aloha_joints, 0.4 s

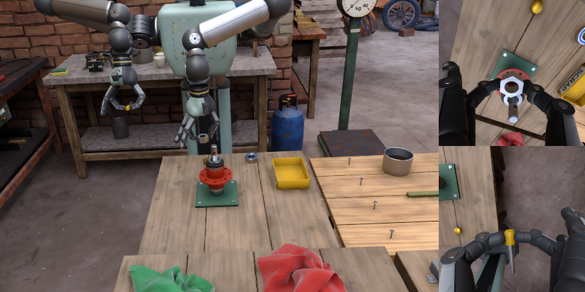R joints 137 55 -120 139 -74 9 -99, 436 -245 1040, 28 0 -96, -1 -100 -1, 8, tips 0 -16 129, 23 78 145, 0 9 130, -23 78 145. L joints 114 9 -114 93 -69 23 106, 525 11 971, 0 0 -100, -39 92 0, 25, tips 0 22 145, 23 -84 143, 0 -21 146, -23 -79 145. Torso joints 710. Base. Camera 1661 84 1544, -88 -2 -47, 1 100 -5
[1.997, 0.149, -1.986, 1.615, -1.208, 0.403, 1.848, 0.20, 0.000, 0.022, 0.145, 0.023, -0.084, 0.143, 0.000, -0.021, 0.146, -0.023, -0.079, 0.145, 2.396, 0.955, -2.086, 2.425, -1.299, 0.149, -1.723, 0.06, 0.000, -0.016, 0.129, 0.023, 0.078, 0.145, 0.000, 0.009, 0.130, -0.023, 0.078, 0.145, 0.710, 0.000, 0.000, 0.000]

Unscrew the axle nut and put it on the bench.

[1.832, 0.086, -2.039, 1.689, -1.103, 0.210, 1.783, 0.08, 0.000, 0.000, 0.135, 0.023, -0.089, 0.139, 0.000, 0.013, 0.129, -0.023, -0.078, 0.145, 2.396, 0.954, -2.087, 2.426, -1.299, 0.148, -1.722, 0.00, 0.000, -0.007, 0.124, 0.023, 0.078, 0.145, 0.000, -0.005, 0.121, -0.023, 0.078, 0.145, 0.710, 0.000, 0.000, 0.000]
